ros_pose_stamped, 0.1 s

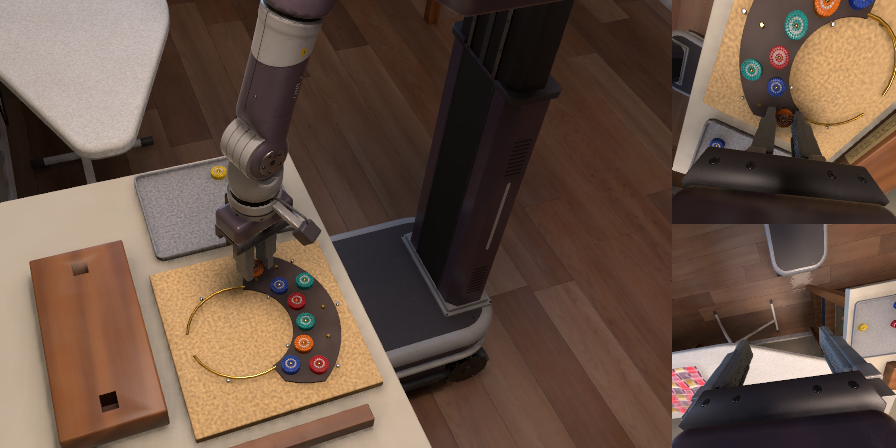R 318 -145 234, 0 0 -100, 0 100 0, 94. L 443 331 52, 1 1 -100, 93 36 1, 24. Base. Camera 639 991 924, -29 -60 -75, -93 36 7
right_pose: {position: {x: 0.3184, y: -0.1453, z: 0.2339}, orientation: {x: 0.000, y: -1.000, z: 0.000, w: 0.001}}
right_gripper: {position: 0.0940}
left_pose: {position: {x: 0.4435, y: 0.3307, z: 0.0521}, orientation: {x: 0.565, y: 0.825, z: 0.005, w: 0.003}}
left_gripper: {position: 0.0245}
base: {forward: 0.0000, left: 0.0000, turn_left: 0.000}

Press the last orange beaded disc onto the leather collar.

left_pose: {position: {x: 0.4432, y: 0.3311, z: 0.0485}, orientation: {x: 0.565, y: 0.825, z: 0.005, w: 0.003}}
left_gripper: {position: 0.0004}
base: {forward: 0.0001, left: 0.0000, turn_left: -0.001}
